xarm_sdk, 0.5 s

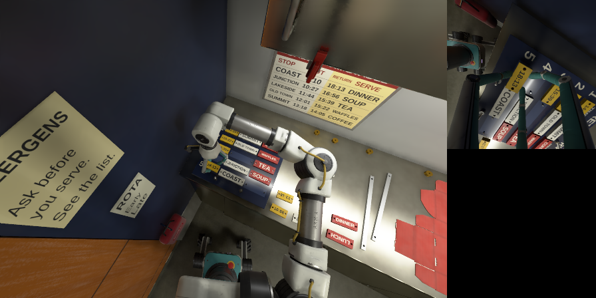R 521 88 42, 0 0 -100, 94 -35 0, 39, tips 0 -29 199, 19 14 199, -20 14 198. Base. Camera 216 4 820, 45 5 -89, 10 -99 0
arm.set_servo_cartesian([521.4, 87.9, 42.0, 179.9, 0.1, 69.7])
arm.set_gripper_position(187)
arm.move_thumb(0.0, -28.9, 199.4)
arm.move_index(19.3, 13.8, 198.6)
arm.move_middle(-20.1, 13.8, 198.1)
base.move(0.0, 0.0, 0.0)

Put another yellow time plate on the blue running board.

arm.set_servo_cartesian([521.2, 88.7, 33.3, 180.4, 0.1, 69.7])
arm.set_gripper_position(114)
arm.move_thumb(0.0, -20.7, 197.9)
arm.move_index(14.5, 7.1, 196.7)
arm.move_middle(-16.1, 9.4, 196.4)
base.move(-0.1, 0.1, 0.0)
